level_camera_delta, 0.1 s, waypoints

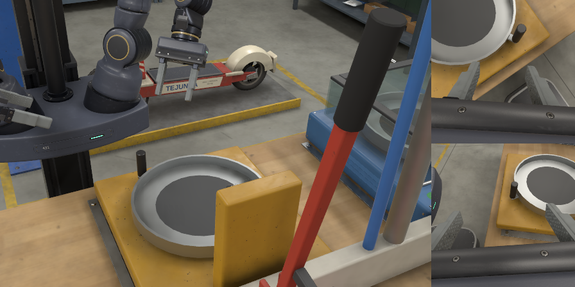R -339 502 833, 73 52 44, 57 -11 -81, 110. L -81 548 1006, -18 81 -56, -97 -6 23, 60. Camera 1645, 2 56 83, 100 -3 0

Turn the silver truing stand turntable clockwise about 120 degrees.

R500500500 L459528451506507494500
